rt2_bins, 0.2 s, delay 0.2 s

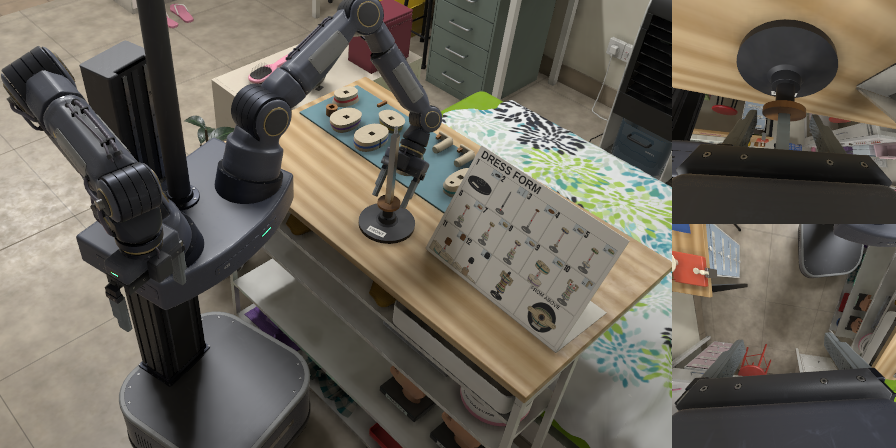R 323 -399 433, 0 0 -100, 0 100 0, 110. L 318 394 90, 1 -69 -72, 100 1 0, 73. Base. Camera 980 -887 1320, -40 62 -68, 83 56 3

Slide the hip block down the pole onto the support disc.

0 128 128 128 128 128 128 0 127 146 146 128 128 130 86 128 128 128
